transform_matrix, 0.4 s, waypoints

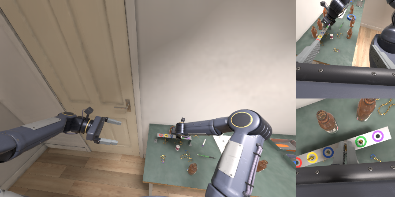R 536 -281 906, 44 -20 -87, -40 -92 1, 4. L 379 129 1187, 0 -92 -40, -100 -3 7, 110. Base. Camera 61 -6 1608, 82 -5 -57, -6 -100 0
right matrix: 0.804 -0.397 0.442 0.536 -0.345 -0.918 -0.197 -0.281 0.484 0.005 -0.875 0.906; gripper: 0.004
left matrix: 0.080 -0.997 0.000 0.379 -0.400 -0.033 -0.916 0.129 0.913 0.073 -0.401 1.187; gripper: 0.110
base: 0.000 0.000 0.000

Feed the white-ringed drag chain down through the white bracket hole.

right gripper: 0.024
left matrix: 0.080 -0.997 0.001 0.379 -0.399 -0.032 -0.916 0.129 0.913 0.073 -0.401 1.187
